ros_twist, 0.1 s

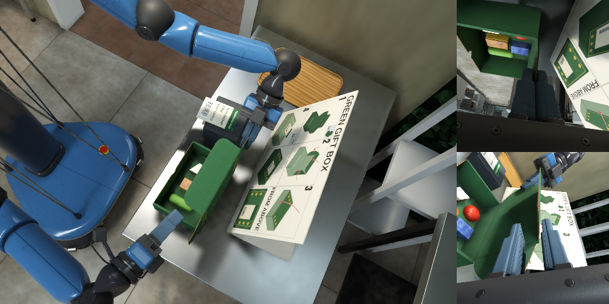R 616 -104 223, 26 95 -16, 26 9 96, 24. L 684 163 158, -4 -64 -77, 100 -7 0, 5. Base. Camera 717 -213 991, -7 37 -93, 91 41 9

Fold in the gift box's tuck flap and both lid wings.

right_twist: {linear: {x: 0.004, y: -0.056, z: -0.015}, angular: {x: -0.64, y: -0.63, z: 0.48}}
right_gripper: {position: 0.024}
left_twist: {linear: {x: 0.000, y: 0.000, z: 0.000}, angular: {x: 0.00, y: 0.00, z: 0.00}}
left_gripper: {position: 0.004}
cmd_vel: {linear: {x: 0.000, y: 0.000}, angular: {z: 0.00}}
